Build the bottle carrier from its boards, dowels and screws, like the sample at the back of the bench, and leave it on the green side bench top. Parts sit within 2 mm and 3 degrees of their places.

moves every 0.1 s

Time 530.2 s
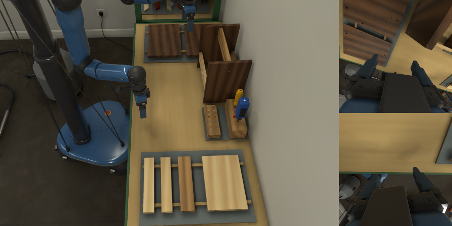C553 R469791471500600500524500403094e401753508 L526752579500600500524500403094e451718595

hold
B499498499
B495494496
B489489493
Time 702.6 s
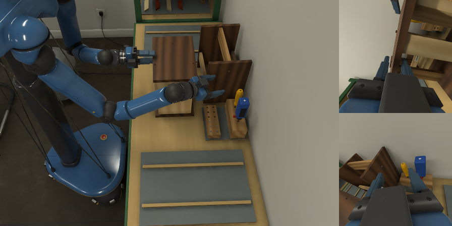C553 R555747470582532547542520412070e436765446 L486749515600499502501600500036e373778568

R524549477496512500500 L482482516498498496500
R521550477492513499500 L490470515497496493500
R520546480489512498500 L501457515495493491500
R519540484489510498500 L509447516494491489500
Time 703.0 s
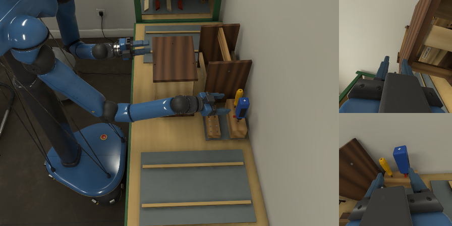C553 R567769459590534527524511404070e436765447 L480736523599490508510599495036e372778569

R518529490491507498500 L514444521493489488500
R516519495493504498500 L515446527491487489500
R511509499496502499500 L515450534490486492500
R507503501 L517457540489485494500
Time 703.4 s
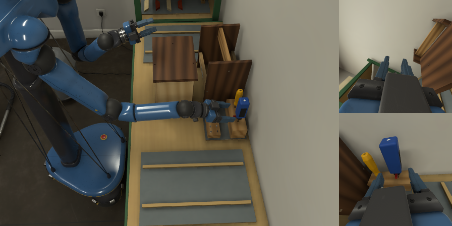C553 R574779456593534517518500402070e439762448 L487713535593478529527595486036e386780555

L521468545488484498500
R501500500 L526480548488484502500
L531494549488486507500
L535506548488488511500
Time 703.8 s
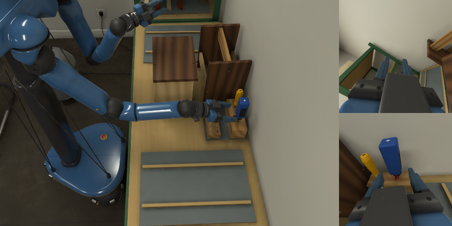C553 R575779456593534517517500402070e440761448 L498703555584487552529593476036e407776545

L537518544488492515500
L537529540488495518500
L536538535489497520500
L535544531489500522500
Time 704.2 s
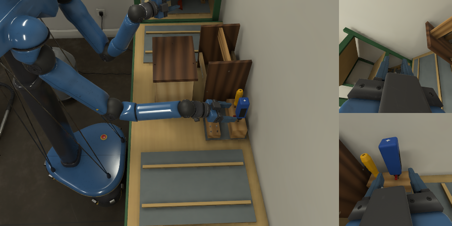C553 R575779456593534517517500402070e440761448 L514714573578517560509592462036e424770548

L532549526489503524500
L528554522488506525500
L524558518487509525500
L519560515486511525500
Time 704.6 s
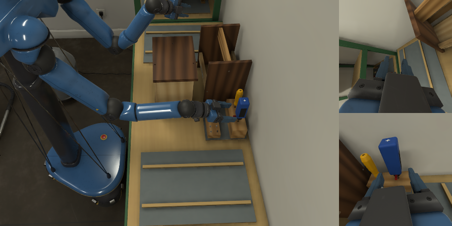C553 R575779456593534517518500402070e440761448 L527736583570553548474581448036e434765556

L513561509485513525500
L507559503484514524500
L502556498483516522500
L498552493482517520500
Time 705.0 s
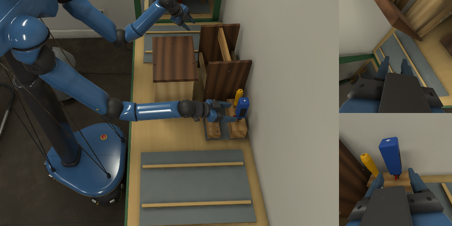C553 R575779456593534517518500402070e440761448 L531762585552583519437552442036e438761565

L494547488481518518500
L492541485480519515500
L490535481478519513500
L488529477476519510500
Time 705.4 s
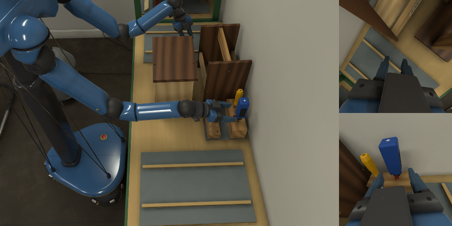C553 R575779456593534517518500402070e440761448 L528781579530593480413517453036e440758572

L487523474475518507500
L487517473474518504500
L489510472473516501500
L490504471472514499500
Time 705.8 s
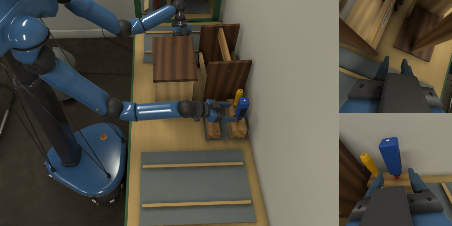C553 R575779456593534517518500402070e440761448 L524788569514582444404498473036e441756577

L492499471471512497500
L494495471471510495500
L498492472473507494500
L501491470477504494500
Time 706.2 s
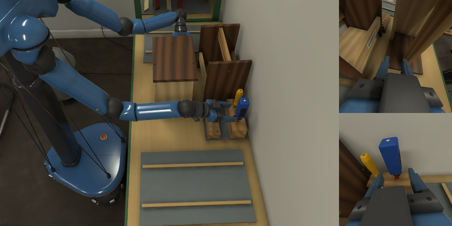C553 R575779456593534517518500402070e440761448 L521787555505546411400496493036e443754579

L504492466484502495500
L506495463490501497500
L509497460495500499500
L510499459
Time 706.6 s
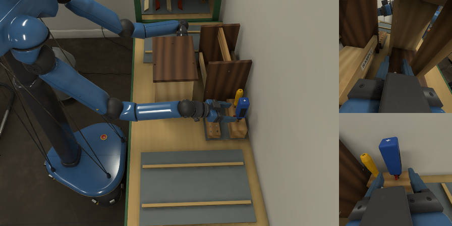C553 R575779456593534517517500402070e440761448 L523785539505529405400500495036e445754574

L510499460
L510499463
L509500468
L507500474
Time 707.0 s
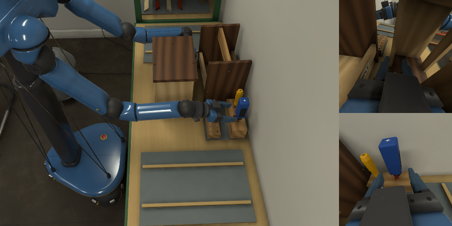C553 R575779456593534517517500402070e440761448 L527785524505529405400500495036e447753567

L504499485
L502499496
hold
hold
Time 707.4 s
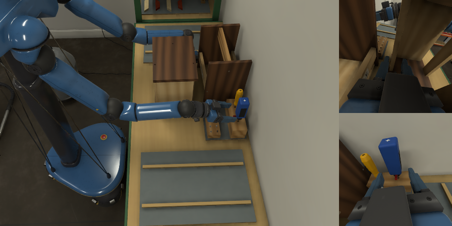C553 R575779456593534517518500402070e440761448 L529785519505529405400500495036e448753565

hold
hold
L500501500
hold
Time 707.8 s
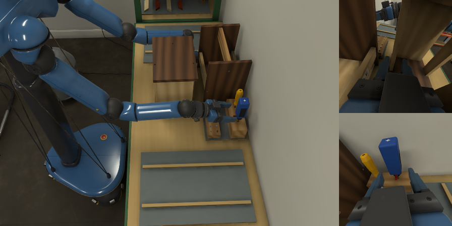C553 R575779456593534517517500402070e440761448 L529785519505529405400500495036e448753565

hold
hold
L501500496
L501500493
L501499494
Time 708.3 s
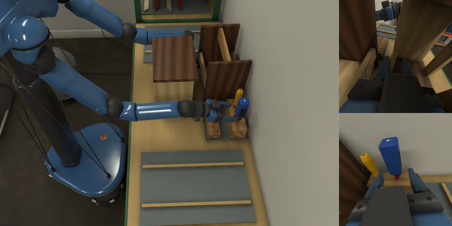C553 R575779456593534517518500402070e440761448 L529785517505529405400500495036e449752564

hold
hold
hold
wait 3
R504499501
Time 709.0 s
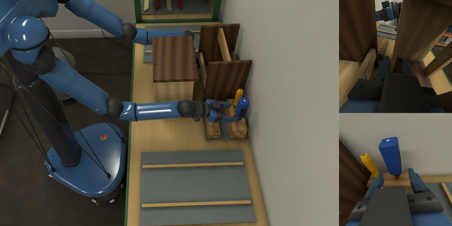C553 R575779456593534517518500402070e440761448 L530785517505529405400500495036e449752564

R509499502
R517499504
R524501505
R528500506499500500500
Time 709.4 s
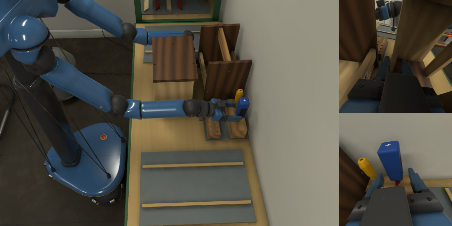C553 R580779457593534517518500402070e448755448 L529785517505530405400500495036e449752564

R526500505
R521499504
R516499502
R510499501
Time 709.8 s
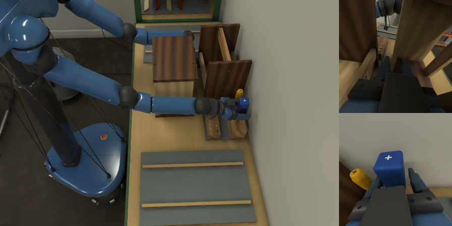C553 R592779459593534516518500402070e459743449 L530785517505530405400500495036e449752564

R505499501
R502500501
hold
L500500500
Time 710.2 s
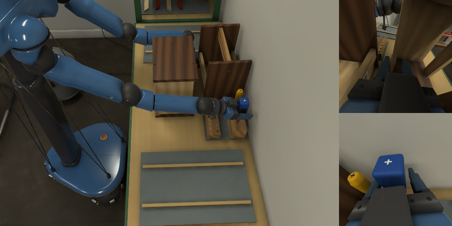C553 R593779459593534516517500402070e461740450 L530785517505529405400500495036e449752564

R500500499500500501460
R500500499500500501460
R500499500500500500460
hold
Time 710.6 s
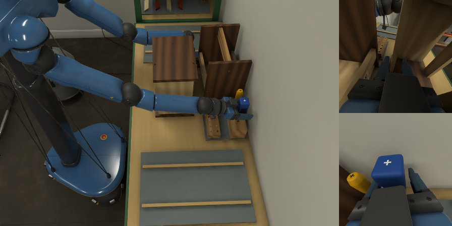C553 R594779459592535516517500402070e462739449 L530785517505529405400500495036e449752564

hold
R499500500500500500460
R499500500500500500490
R499500500500500500490
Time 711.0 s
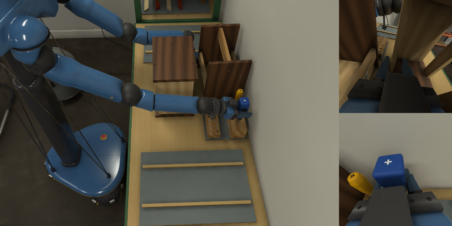C553 R593779459592535516517500402049e461739450 L530785517505529405400500495036e449752564

R500500500500500500490
R500500500500500500490
hold
hold
hold
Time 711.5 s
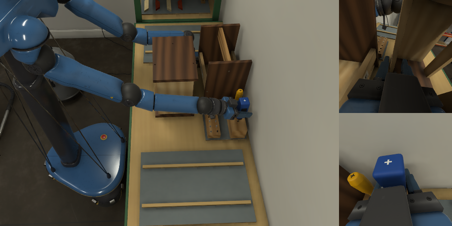C553 R593779459592535516517500402048e461739450 L530785517505529405400500495036e449752564

hold
R500496500
R500491500
R501481500
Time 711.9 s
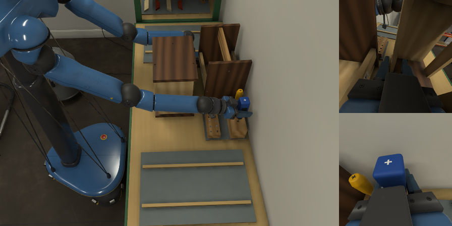C553 R593778459592535516517500402048e461740450 L530785517505530405400500495036e449752564

R500473500
R499466500
R497464500
R493466503499498500500
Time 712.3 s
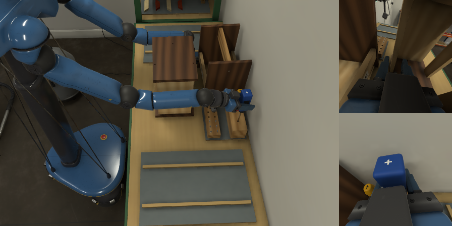C553 R593763460592535516518499402048e459743450 L530785517505529405400500495036e449752564

R488471506498495501500
R476480510498491501500
R464490514499486501500
R453502515500483500500
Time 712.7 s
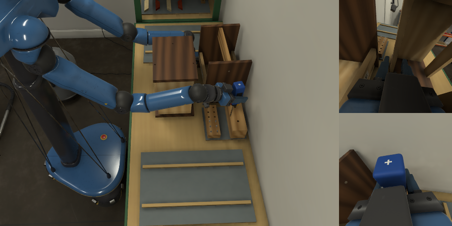C553 R581757464588537530533498406048e453751449 L530785517505529405400500495036e449752564

R448510513501482499500
R452516509502485499500
R461518505503489500500
R474517503502492500500
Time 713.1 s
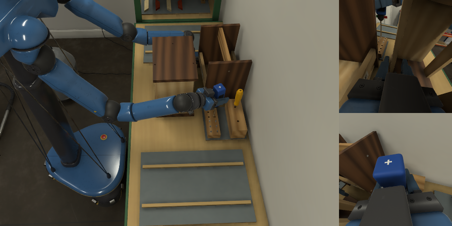C553 R563763468581536546549500413048e439763446 L530785517505529405400500495036e449752564

R485515502
R494511501500498500500
R498506501
R499502500
